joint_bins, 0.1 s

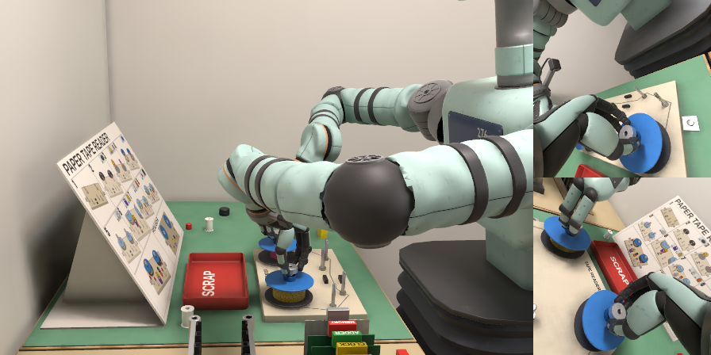R joints 60 78 -63 141 63 -73 85, 411 -184 73, 0 0 -100, 92 39 0, 22, tips 11 21 104, 18 56 105, 3 56 105. L joints 87 36 -76 92 141 -81 -49, 410 -15 74, 0 0 -100, 73 69 0, 21, tips 17 -23 104, 20 -56 105, 3 -57 104. Torso joints 204. Base. Camera 530 802 438, -9 -97 -25, -100 8 3

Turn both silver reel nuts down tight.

133 133 123 118 155 157 57 80 128 126 128 128 129 128 128 130 128 130 138 121 145 99 160 166 76 128 129 128 128 127 128 128 128 128 128 128 128 128
